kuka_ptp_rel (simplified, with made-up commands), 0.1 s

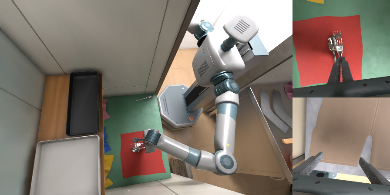R joints 93 51 -83 124 96 -96 74, 492 -239 930, 0 0 -100, 0 -100 0, 128. L joints 102 67 -109 101 92 -79 36, 576 463 855, 4 -1 -100, 4 -100 1, 6. Torso joints 616. Base. Camera 697 551 1850, -16 -38 -91, -98 14 12

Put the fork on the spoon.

L: PTP_REL {A1 -0.50, A2 0.44, A3 -0.01, A4 -0.66, A5 -0.18, A6 0.39, A7 -1.05}
L: GRIP(4.0)
